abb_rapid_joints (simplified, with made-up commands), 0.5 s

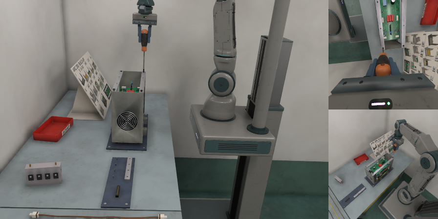R joints 17 1 -11 99 0 80 -116, 411 -184 407, 0 0 -100, 100 -3 0, 31. Torso joints 505. Base. Camera 388 1250 639, -6 -92 -38, -100 4 6
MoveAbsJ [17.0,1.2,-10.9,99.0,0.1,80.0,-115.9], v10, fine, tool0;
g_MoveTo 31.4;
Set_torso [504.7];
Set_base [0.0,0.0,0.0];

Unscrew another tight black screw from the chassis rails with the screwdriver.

MoveAbsJ [17.0,1.1,-10.9,98.1,0.2,80.9,-117.8], v10, fine, tool0;
g_MoveTo 21.7;
